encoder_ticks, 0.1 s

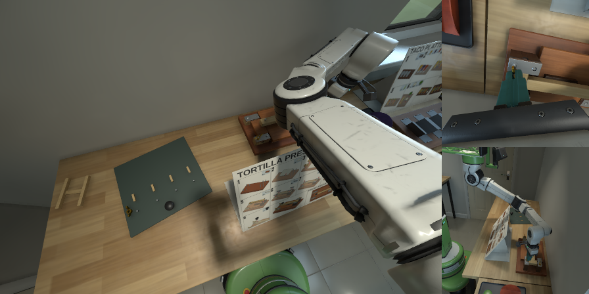R joints 2 66 76 65 -63 -92 -86, 786 -361 147, 0 0 -100, -37 93 0, 3. Torso joints 579. Base. Head -17 63. Camera 503 176 620, 43 -13 -89, -29 -96 0
2076,2802,2916,2790,1336,1005,1070,3,579,0,0,2048,1853,2765

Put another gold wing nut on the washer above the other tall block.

2079,2798,2916,2795,1335,1002,1063,0,579,0,0,2048,1854,2765
